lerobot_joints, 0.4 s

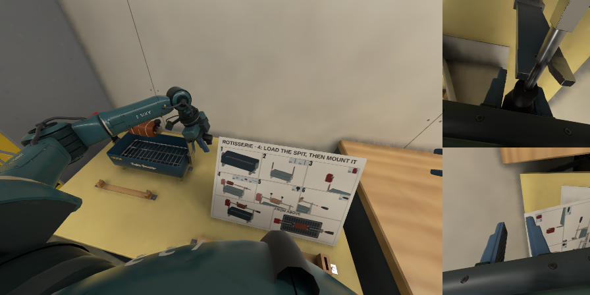R joints 79 95 -65 137 71 -57 -51, 430 -320 360, 75 14 -65, -63 -13 -76, 30. L joints 64 50 -65 92 -96 77 132, 517 214 172, 12 -33 -94, 99 9 10, 29. Torso joints 482. Base. Head 18 44. Camera 108 25 594, 68 22 -69, 31 -95 0
{"right_j1.pos": 78.9, "right_j2.pos": 94.6, "right_j3.pos": -65.3, "right_j4.pos": 137.1, "right_j5.pos": 71.4, "right_j6.pos": -57.4, "right_j7.pos": -51.0, "right_grip.pos": 27, "left_j1.pos": 63.5, "left_j2.pos": 49.8, "left_j3.pos": -65.3, "left_j4.pos": 92.5, "left_j5.pos": -95.6, "left_j6.pos": 76.9, "left_j7.pos": 131.6, "left_grip.pos": 26, "t1.pos": 482.3, "forward.pos": 0.0, "left.pos": 0.0, "turn_left.pos": 0.0, "pan.pos": 18.0, "tilt.pos": 44.0}

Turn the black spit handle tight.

{"right_j1.pos": 78.9, "right_j2.pos": 94.5, "right_j3.pos": -65.3, "right_j4.pos": 137.1, "right_j5.pos": 71.4, "right_j6.pos": -57.5, "right_j7.pos": -50.9, "right_grip.pos": 27, "left_j1.pos": 67.8, "left_j2.pos": 50.6, "left_j3.pos": -63.2, "left_j4.pos": 94.8, "left_j5.pos": -92.9, "left_j6.pos": 82.3, "left_j7.pos": 134.1, "left_grip.pos": 26, "t1.pos": 482.2, "forward.pos": -0.1, "left.pos": 0.1, "turn_left.pos": 0.0, "pan.pos": 17.9, "tilt.pos": 44.0}
